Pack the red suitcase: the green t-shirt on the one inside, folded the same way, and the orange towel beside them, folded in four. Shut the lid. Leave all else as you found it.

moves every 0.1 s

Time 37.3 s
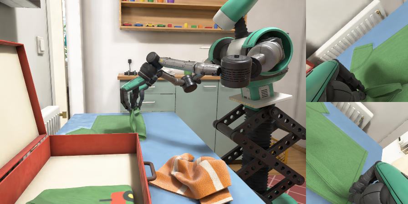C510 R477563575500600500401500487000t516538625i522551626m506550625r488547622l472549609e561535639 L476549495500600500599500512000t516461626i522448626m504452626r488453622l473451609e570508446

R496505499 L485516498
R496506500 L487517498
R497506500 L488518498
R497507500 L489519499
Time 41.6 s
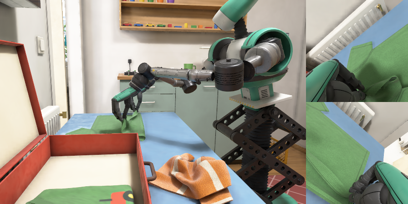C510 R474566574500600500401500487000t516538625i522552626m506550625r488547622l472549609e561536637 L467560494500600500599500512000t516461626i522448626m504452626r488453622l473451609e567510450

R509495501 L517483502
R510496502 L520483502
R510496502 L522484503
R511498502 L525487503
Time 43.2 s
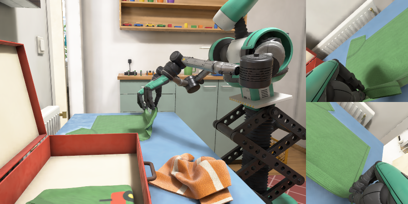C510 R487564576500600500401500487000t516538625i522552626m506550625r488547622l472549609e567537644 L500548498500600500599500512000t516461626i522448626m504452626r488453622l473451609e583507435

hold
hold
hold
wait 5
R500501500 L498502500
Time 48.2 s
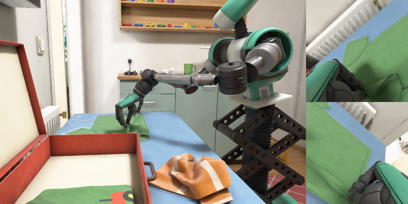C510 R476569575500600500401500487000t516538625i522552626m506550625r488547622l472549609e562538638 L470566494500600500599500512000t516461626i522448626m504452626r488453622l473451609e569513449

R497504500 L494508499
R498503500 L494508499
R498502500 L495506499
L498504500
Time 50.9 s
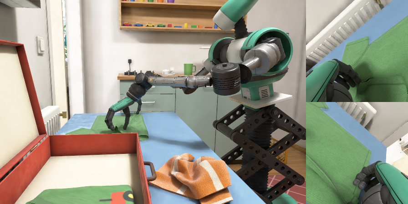C510 R471570574500600500401500487035t515522624i521572625m504572625r488572621l472574609e560537635 L463570493500600500599500512035t515478625i521428625m504428625r488428621l473426609e565514454

R490500499 L491500499
R490500499 L491500499
R490500499e488494488 L491500498
R490500499 L491499499
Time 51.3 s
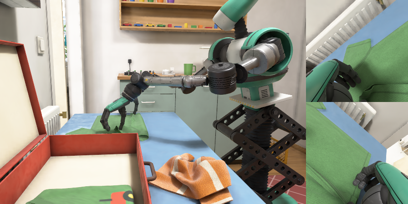C510 R466570573500600500401500487035t515522624i521571625m504572625r488572621l472574609e557536632 L459570493500600500599500512035t515478625i521428625m504428625r488428621l472426609e563514458

R489500499 L491500499
R490500499 L491500499500500500500
R490500499 L491500499
R490499499 L492498499
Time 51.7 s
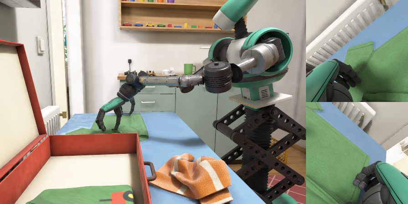C510 R461570573500600500401500487035t515522624i521571625m504572625r488572621l472574609e555534630 L454570492500600500599500512035t515478625i521428625m504428625r488428621l472426609e560513462

R491492498 L495492499
R493485498 L498485500
R493480499 L500481500
R493480498 L501480501e491489512
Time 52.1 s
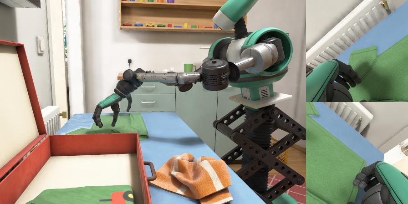C510 R458565572500600500401500487035t515522624i521571625m504572625r488572621l472574609e551532627 L451565492500600500599500512035t515478625i521428625m504428625r488428621l472426609e559511464

R493480498 L501481501
R493480498 L500481500
R493480499 L500481501
R494482499 L501482501
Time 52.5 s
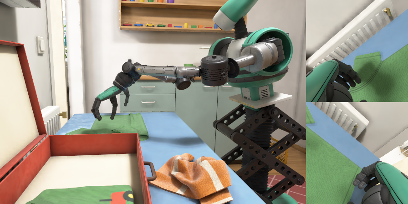C510 R454557571500600500401500487035t515522624i521571625m504572625r488572621l472574609e548528624 L450557492500600500599500512035t515478625i521428625m504428625r488428621l472426609e558507463

R497488499 L502488500
L502495500
hold
hold
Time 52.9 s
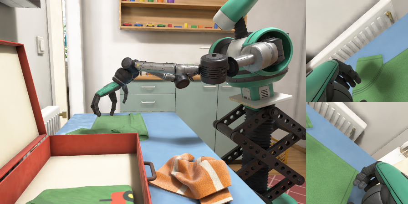C510 R453554571500600500401500487035t515522624i521571625m504572625r488572621l472574609e547527623 L450554492500600500599500512035t515478625i521428625m504428625r488428621l472426609e557506464

hold
B501500500
B506500500
B512500500
B519501500
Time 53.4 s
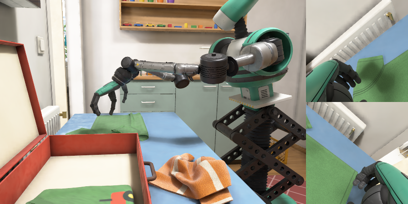C510 R452553571500600500401500487035t515522624i521571625m504572625r488572621l472574609e544527623 L449553492499600500599501512035t515478625i521428625m504428625r488428621l472426609e555506464

B524501500
B528500500
L494507499 B532500500
R496503500 L495504499 B534500500
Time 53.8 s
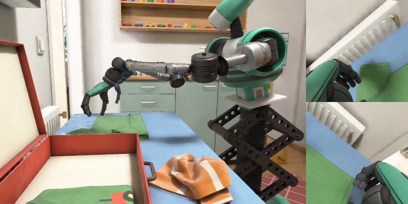C510 R441555569500600500401500487035t515522624i521571625m504572625r488572621l472574609e533526619 L438555491500600500599500512035t515478625i521428625m504428625r488428621l472426609e543506466

B533500500
B529500500
B524500500
B518500500
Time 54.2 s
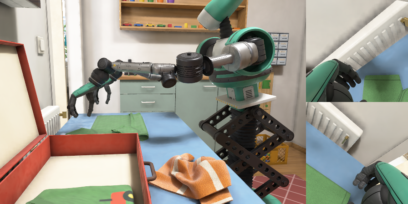C510 R429555568500600500401500487035t515522624i521571625m504572625r488572621l472574609e522526618 L426555489500600500599500512035t515478625i521428625m504428625r488428621l472426609e531506465

B511500500
hold
hold
hold
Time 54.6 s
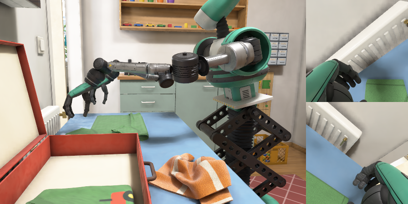C510 R426555567500600500401500487035t515522624i521571625m504572625r488572621l472574609e519526618 L423555488500600500599500512035t515478625i521428625m504428625r488428621l472426609e529506464

hold
hold
hold
hold
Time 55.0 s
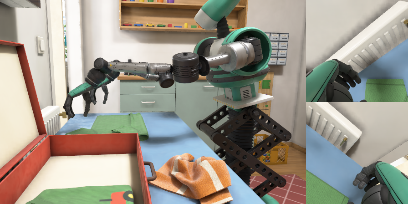C510 R426555567500600500401500487035t515522624i521571625m504572625r488572621l472574609e519526618 L423555488500600500599500512035t515478625i521428625m504428625r488428621l472426609e529506464

hold
R503503501 L497503500
R504508502 L494508501
R506513502 L491512502
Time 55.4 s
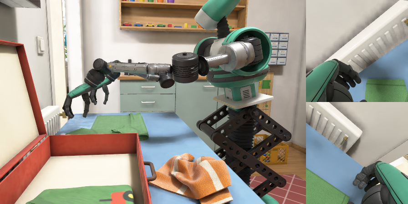C510 R427555568500600500401500487035t515522624i521571625m504572625r488572621l472574609e520527618 L423555488500600500599500512035t515478625i521428625m504428625r488428621l472426609e528506466

R506514502 L490513502
R506516502 L491516501
R505517502 L494518501
R504519501 L497519500
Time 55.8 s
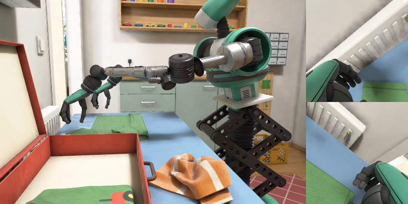C510 R429562569500600500401500487035t515522624i521571625m504572625r488572621l472574609e522530620 L419562489500600500599500512035t515478625i521428625m504428625r488428621l472426609e526507473

R502519500 L498519500
R501518500 L499519500
R501517500 L499518500
R501514500 L500515500
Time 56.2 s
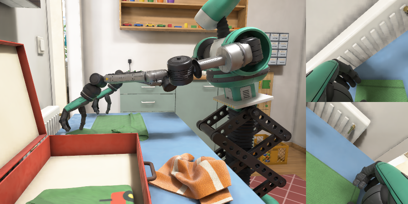C510 R430570569500600500401500487035t515522624i521571625m504572625r488572621l472574609e524532620 L418570489500600500599500512035t515478625i521428625m504428625r488428621l472426609e525509478

R501512500 L500512500
R500506500 L500507500
hold
hold
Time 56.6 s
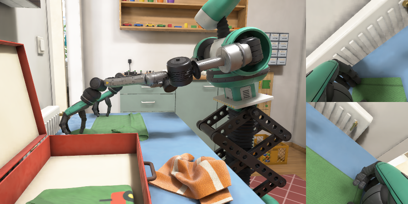C510 R430573569500600500401500487034t515522624i521571625m504572625r488572621l472574609e524533619 L418573489500600500599500512034t515478625i521429625m504428625r488428621l472426609e525510480

hold
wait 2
R502501500t500504500i500495500m500496500r500496500l500495500 L502501500t500494500i500505500m500505500r500504500l500505500
R503501500 L503501500
R504501500i500495500m500496500r500496500l500495500 L504501500t500494500i500505500m500505500r500504500l500505500
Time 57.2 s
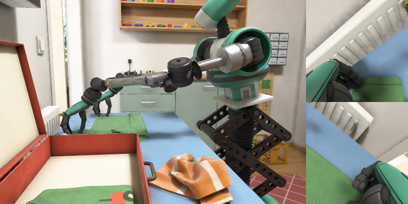C510 R431573569500600500401500487028t515525624i521567625m504568625r488568621l472570609e525534620 L419573489500600500599501512026t515474625i521433625m504433625r488432621l472431609e526511478

R504501501t500504500i500495500m500496500r500496500l500495500 L504501501t500494500i500505500m500505500r500504500l500505500
R505501501i500495500m500496500r500496500l500495500 L504501501t500495500i500505500m500505500r500504500l500505500
R505501501t500503500i500495500m500496500r500496500l500495500 L504501501t500495500i500506500m500505500r500504500l500505500
R504501501t500503500i500495500m500496500r500496500l500494500 L504501501t500494500i500506500m500505500r500504500l500505500
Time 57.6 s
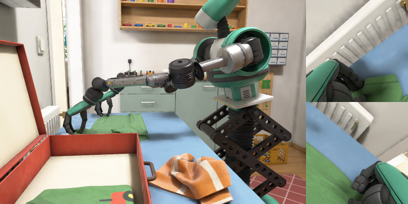C510 R432573569500600500401500487019t515529624i521562626m504564625r488563621l472564609e526534621 L420573489500600500599501512014t515468625i521439626m504439625r488436621l472437609e527512475

R504501501t500503500i500495500m500496500r500496500l500494500 L504501500t500494500i500506500m500505500r500504500l501505500
R504502501t500503501i500494500m500496501r500496500l500494500 L504501500t500494500i500506500m500505500r500504500l501505500
R504502500t500503501i500494500m500496501r500496500l500494500 L504501500t500494499i500506499m500505500r500504500l500505500
Rt500504500i500494499m500495500r500496500l500494500 L503502500t500493499i500507499m500505500r500504500l500505500
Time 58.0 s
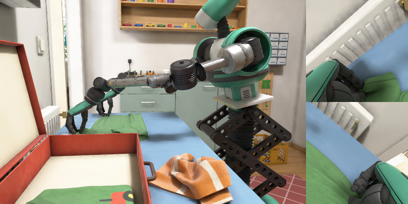C510 R434573569500600500401500487010t515533625i521557626m504559626r488559621l472557609e527535622 L422573489500600500599500512003t515462625i521445626m504444625r488441621l473442609e528513472

Rt500506500i500493500m500494500r500496500l501494500 Lt500493500i500506500m500505500r500504500l500505500
Rt500506500i500494500m500495500r500496500l501494500 Lm500505500r500505500l500505500
Rt500506500i500494499m500495500r500496500 Lt500495499i500501499m500506499r500505500l500505500
Rt500507499i500494498m500494499r500496500 L500502500i500504499m500502499r500505500l500504500
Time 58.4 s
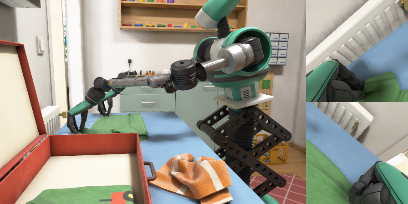C510 R434572569500600500401500487001t515536626i521551626m504553626r488553621l473549610e527535622 L422573489500600500599501512000t515461626i521446626m504449626r488447622l472449609e528513471

Rt500505499i500497499m500494499r500495500 Lt501480492i499513495m501505497r500507500
Rt501511496i499495498m500497498r500494500 Lt503465484i498521492m501508495
Rt502527489i498487494m500494496 Lt505456475i497526487m501511493
Rt505540480i497479490m500490494
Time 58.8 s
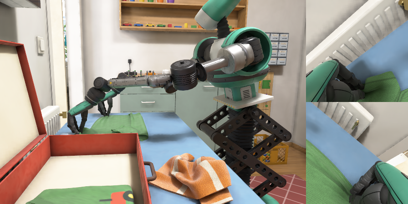C510 R434572569500600500401500487000t514536625i519550625m504550625r488547622l473549610e527535622 L422573489500600500599500512000t516459626i522447627m504450625r488453622l472451609e528513471

Rt506545476i498477488m501489494
R500502501
hold
hold
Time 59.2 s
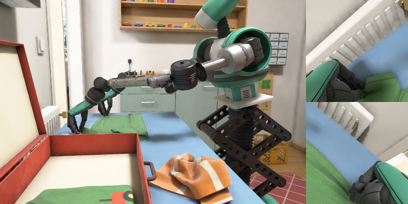C510 R434572569500600500401500487000t515540625i522549625m508551625r488547621l473549610e527535622 L422573489500600500599500512000t516459625i522446627m504450625r488453622l472451609e528513471

hold
R500501501 L500497500
R500499501 L501492501
R501497501 L502487501
R501494500 L503483500
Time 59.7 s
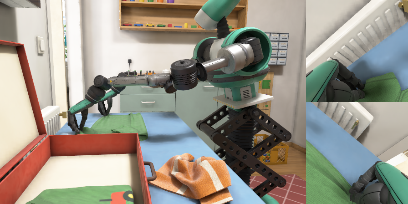C510 R434572569500600500401500487000t515540625i522549625m508551626r488547621l473549610e527535622 L422571490500600500599500512000t516459625i522446627m504450625r488453622l472451609e528512470

R502493500 L505481500
R502492500 L506481501e503492486
R502493501 L508482501
R503492501 L510482501
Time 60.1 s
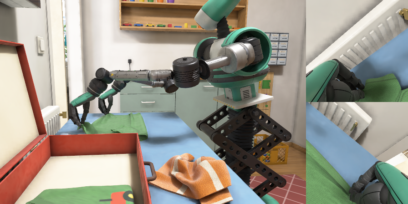C510 R435569569500600500401500487000t515540625i522549625m508551626r488547621l473549610e527535623 L425564490500600500599500512000t516459625i522446627m504450625r488453622l472451609e530510464

R504492501 L512482502
R505493500 L513483502
R505494500 L513486502
R504495501 L513488501
